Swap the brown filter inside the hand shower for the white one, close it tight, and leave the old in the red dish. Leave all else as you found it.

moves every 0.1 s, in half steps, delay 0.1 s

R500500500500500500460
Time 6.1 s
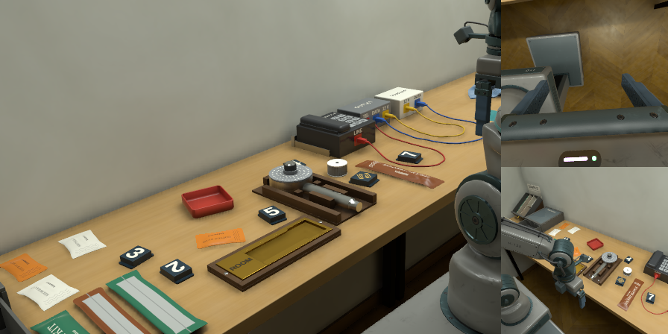C522 R603585492500600500578500563110e586492412

R488500508500510500460
R469500524500526500460
R446500541501538498500
R429500552500542500500
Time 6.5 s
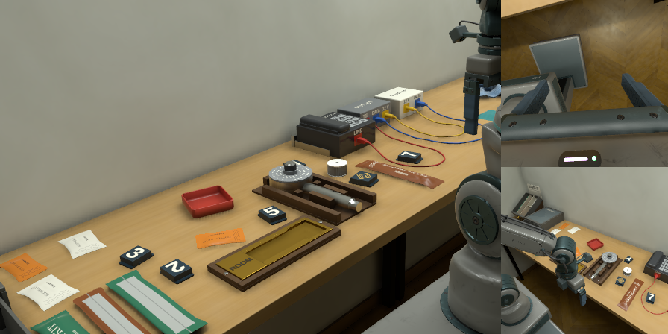C522 R598585495500600500585500553110e585492413

R420498560502546501500
R415498562502548501500
R415500562502552501468
R415500562502554501500
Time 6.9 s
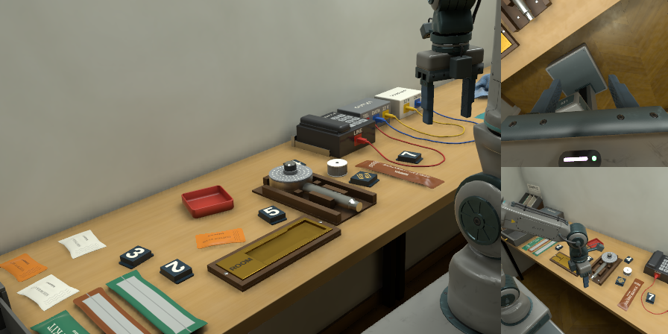C522 R581585508500600500598500521055e579492424

R417502563500554500500
R415504562500556500500
R415506562502558501500
R417506560502558501500
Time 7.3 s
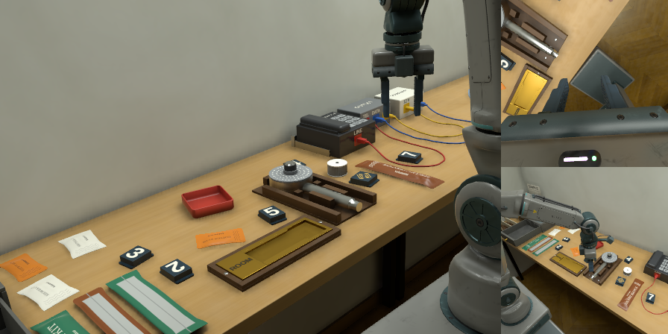C522 R563586521501600500598499480048e570493437

R418506562502558501500
R418510562502558501500
R418514562502556501500
R418516562502556501500
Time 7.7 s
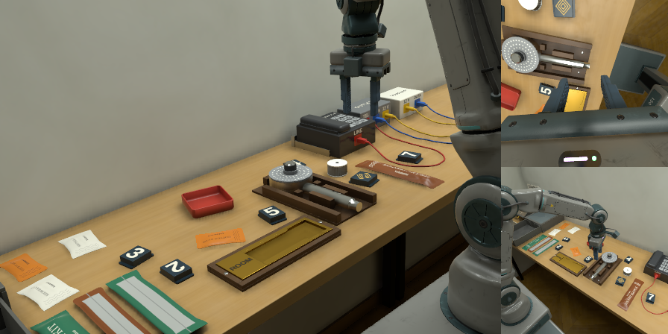C522 R543588536501600500578500438048e556500453

R418518562502556501500e433544553
R418524559502554501500
R419532557500552500500
R425538557500550500500
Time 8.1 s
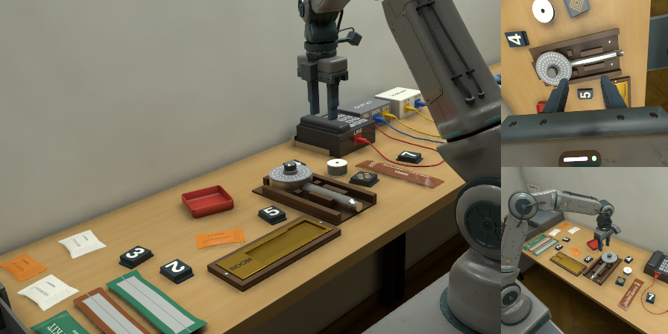C522 R528593547501600500552500414048e546507461

R432550552502546501500
R440564546502542501500
R459566533502534501500
R477558517502524501500
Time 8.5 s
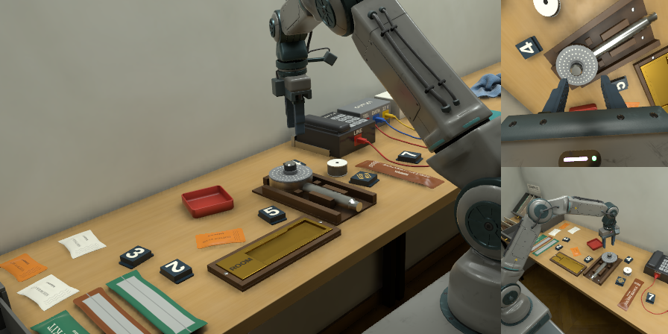C522 R514605557501600500521499402048e534521473

R493536505502514501500
hold
hold
R500498500
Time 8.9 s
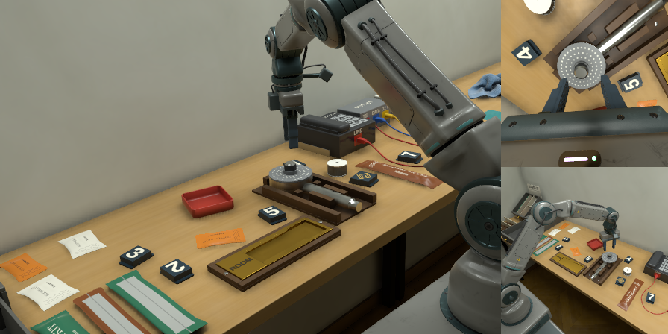C522 R513611559500600500512500401048e531526476

hold
R497506503500506500500
R493518508500516500500
R492536509500526500500
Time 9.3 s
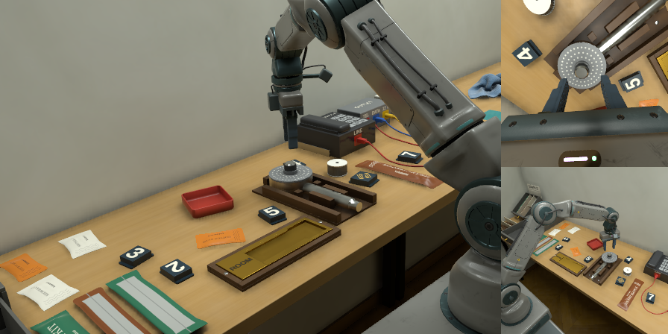C522 R512612559500600500509500400048e531526476

R495552506500530500500
R497556503500532500500
R500548500500532500500
R500536500500526500500
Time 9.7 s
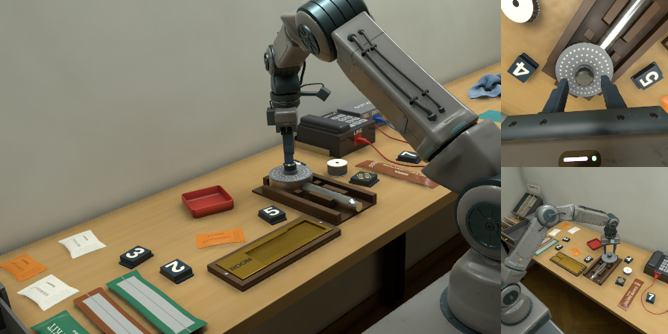C522 R511623560500600500484500401048e527532479

R500524500500520500500
R502514501502512501500
hold
hold
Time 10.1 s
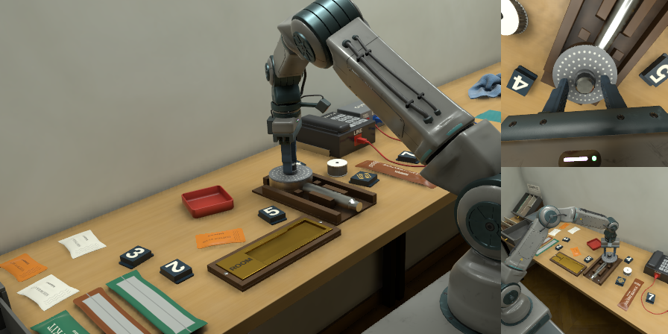C522 R512627560500600500474500403048e526534479

R500500500500500500460
R500500500500500500460
R500500500500500500466
hold
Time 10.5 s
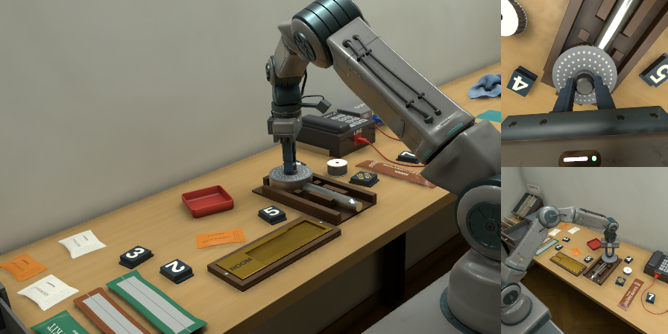C522 R512627560500600501474501403028e526533479

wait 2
R500500500500456500500
R500498500498410499500
R502498501498390499500
R502498501500390500500
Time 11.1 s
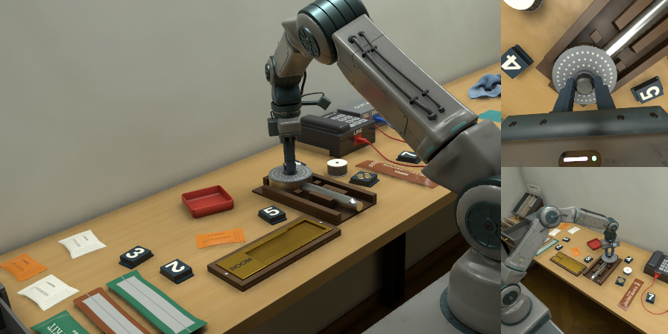C522 R511627560500600500525500403028e529532481

R500498500500390500500
R500498500498390499500
R500498500500392497500
R502498501501392498500
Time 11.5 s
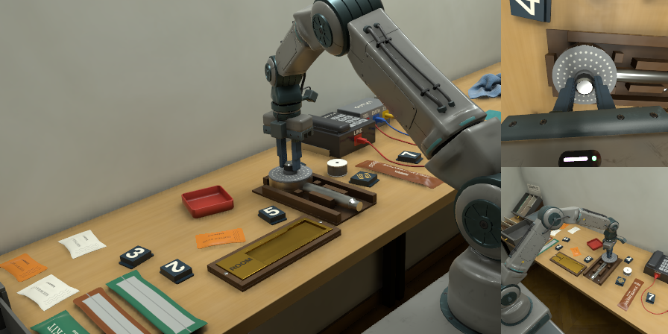C522 R511627560500600500587500451028e535530483

R503498500498390499500
R503498500498390499500
R500498500500390497500
R500498500501392498500
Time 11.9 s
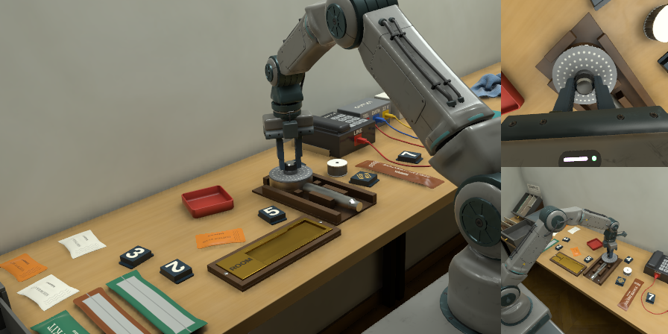C522 R511627560499600500598501519028e540529485

R502498501500392497500
R502498501500390497500
R502498501501390498500
R502498501500390500500
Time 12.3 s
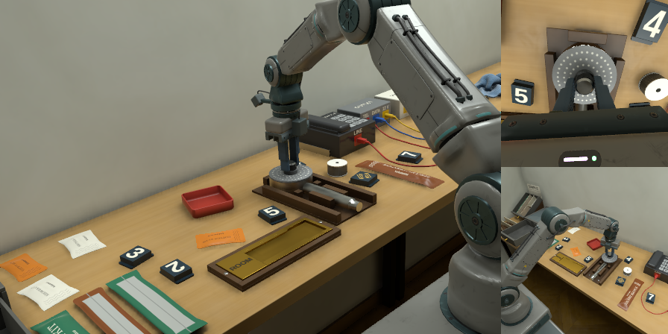C522 R511627560500600500554500584028e545529488

R502498501500392500500
R502500501501392498500
R502500501500390497500
R502500501500390497500
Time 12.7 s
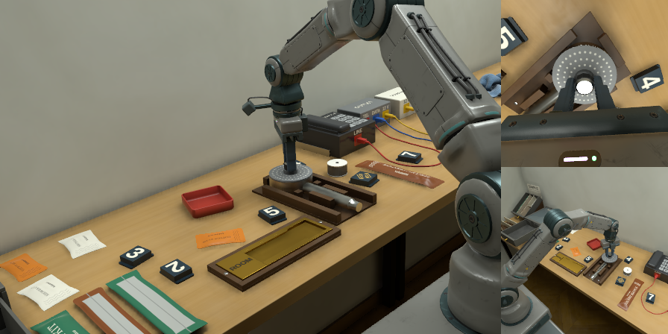C522 R511627560500600500468500595028e552530491

R502498501501392498500
R502498501501392498500
R502498501500390497500
R503498503500398497500
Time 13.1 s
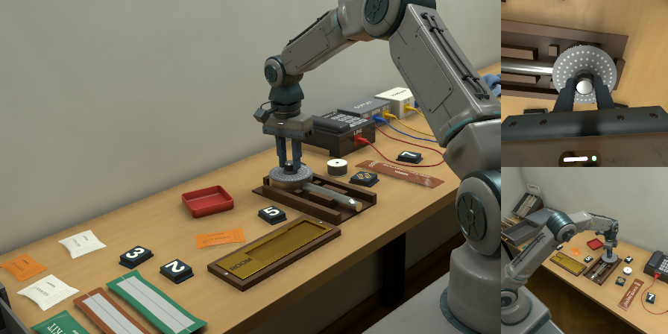C522 R511627560500600500414500552028e557531493

R503498503498436499500
R503498503500476500500
hold
R502500501501500498500
